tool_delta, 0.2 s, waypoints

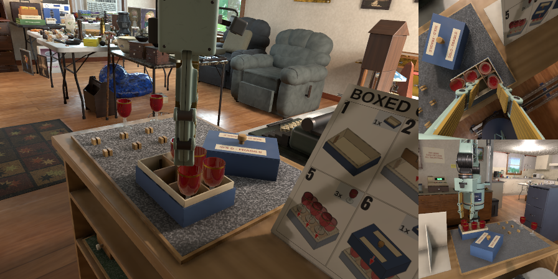R -25 224 487, 1 100 1, 1 1 -100, 56. Base. Camera 1169, 3 40 92, 100 -7 0

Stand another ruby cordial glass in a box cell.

R475455495499499500500 B500500500
